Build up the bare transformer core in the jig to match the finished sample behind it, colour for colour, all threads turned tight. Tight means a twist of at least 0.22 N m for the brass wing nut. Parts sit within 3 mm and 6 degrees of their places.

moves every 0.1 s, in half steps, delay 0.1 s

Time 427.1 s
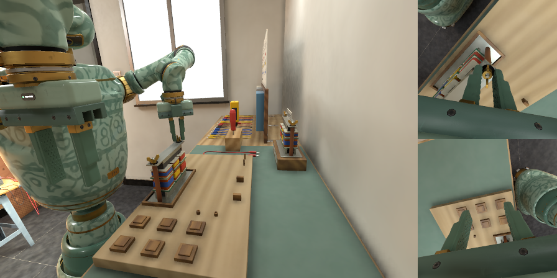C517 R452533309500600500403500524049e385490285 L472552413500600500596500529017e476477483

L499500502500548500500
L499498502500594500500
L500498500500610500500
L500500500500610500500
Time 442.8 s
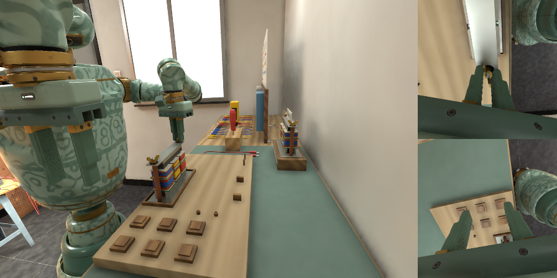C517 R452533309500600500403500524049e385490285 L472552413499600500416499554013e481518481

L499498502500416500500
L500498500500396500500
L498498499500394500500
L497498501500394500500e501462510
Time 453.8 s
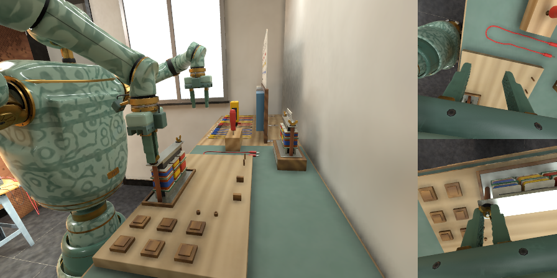C517 R461550368500600500519500598013e423465315 L490533469500600500597500476048e455484532

R503498499498524499500
R503498499500522500500
R503498499500522500500
R503500499500526500500
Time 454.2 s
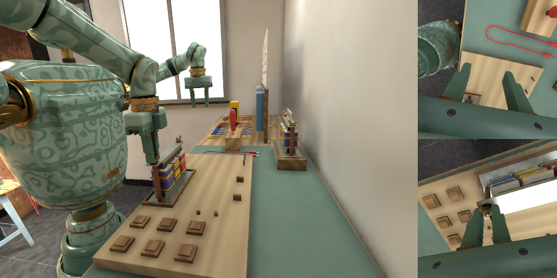C517 R461550368499600500534500594014e423465315 L490533469500600500597500476048e455484532

R500500500500496500500
hold
hold
hold
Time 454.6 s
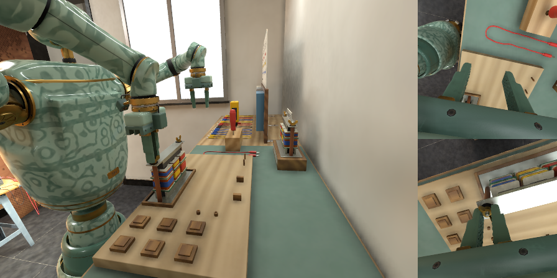C517 R462550368499600500530500595013e423465315 L490533469500600500597500476048e455484532

hold
R500500500500504500521
hold
hold
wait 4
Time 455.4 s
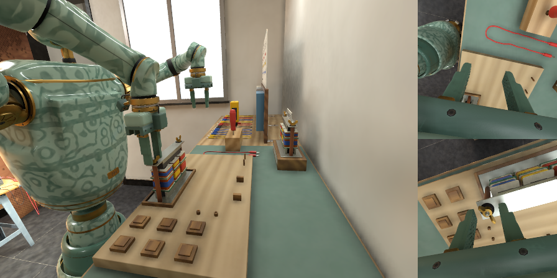C517 R462551368499600500531500595034e423465315 L490533469500600500597500476048e455484532

hold
R498474499
R498448496500496500505
R492434476500470500500
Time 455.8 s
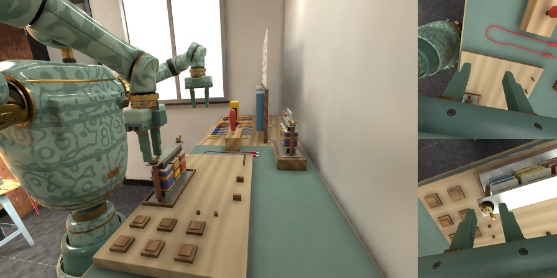C517 R462547368499600500531500595034e422464315 L491533469500600500597500476048e455484532

R484432451500442500520
R480440439501428498500
R481450435500422500506
R481458435500420500500
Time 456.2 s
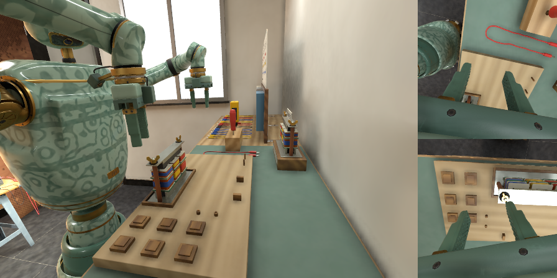C517 R458533358500600501489499599061e412464306 L490533469500600500597500476048e455484532

R481462435498418499500
R479470436497420501500
R482480440497428501500
R487500458499448502500
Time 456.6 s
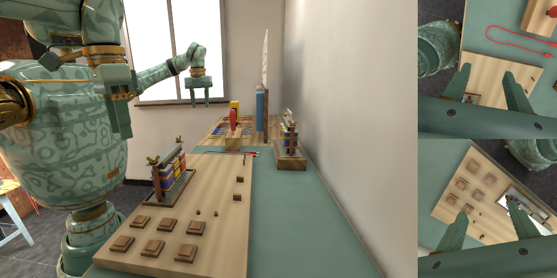C517 R454526344501600501435500576060e402472296 L490533469500600500597500476048e455484532

R494518477499472502500
R497516491500488500500
hold
hold
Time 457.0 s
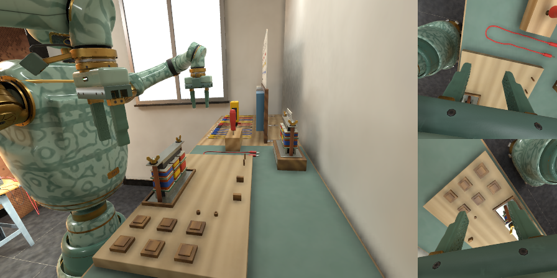C517 R453528339500600501422500562060e398477292 L491533469500600500597500476048e455484532

hold
hold
R500500500
hold
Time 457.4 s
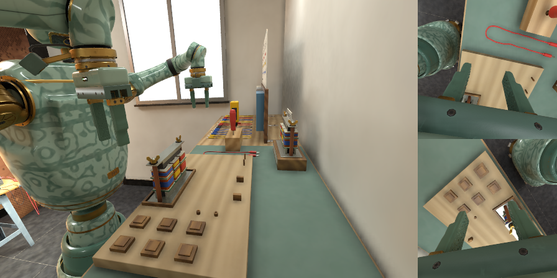C517 R453528339500600501422500562060e398477292 L490533469500600500597500476048e455484532

hold
hold
hold
hold
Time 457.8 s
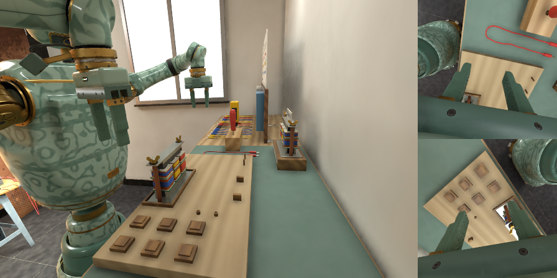C517 R453528339500600501422500562060e398477292 L490533469500600500597500476048e455484532

done
